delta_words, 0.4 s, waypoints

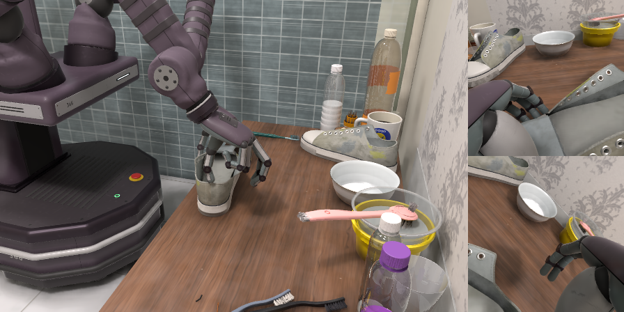R -3 419 717, 0 100 -5, 100 0 -7, 74, tips 15 -2 139, 23 87 141, 7 86 140, -9 32 70, -22 32 63. L -35 487 949, -3 87 -50, -100 0 7, 96, tips 15 13 140, 21 -99 141, 4 -97 141, -13 -92 136, -28 -96 121. Camera 521, 0 46 89, 100 0 0

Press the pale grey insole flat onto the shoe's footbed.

R right 1 down 4 away 18 open 1t500500500i500500500m500500500r500500499l500500500 L right 0 tipaway 0 close 15t500487502i500509500m501504500r500501500
